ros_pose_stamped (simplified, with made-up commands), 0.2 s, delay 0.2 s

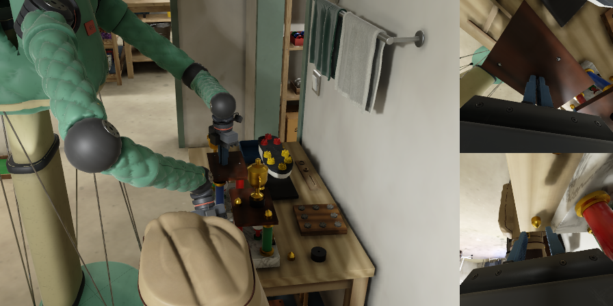R 548 -484 63, 20 -52 -83, 93 36 0, 38. L 587 -179 194, 0 0 -100, 58 -82 0, 5. Base. Camera 549 -1619 980, 4 88 -46, 100 -4 0
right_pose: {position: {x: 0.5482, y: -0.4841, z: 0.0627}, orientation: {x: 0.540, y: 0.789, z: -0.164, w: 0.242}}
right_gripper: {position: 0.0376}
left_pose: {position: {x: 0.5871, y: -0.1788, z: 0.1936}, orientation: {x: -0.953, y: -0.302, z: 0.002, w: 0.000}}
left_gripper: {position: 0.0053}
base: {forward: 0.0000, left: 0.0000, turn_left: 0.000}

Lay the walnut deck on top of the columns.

right_pose: {position: {x: 0.5481, y: -0.4841, z: 0.0625}, orientation: {x: 0.540, y: 0.789, z: -0.164, w: 0.241}}
left_pose: {position: {x: 0.5875, y: -0.1786, z: 0.1910}, orientation: {x: -0.953, y: -0.302, z: 0.001, w: 0.000}}
left_gripper: {position: 0.0000}
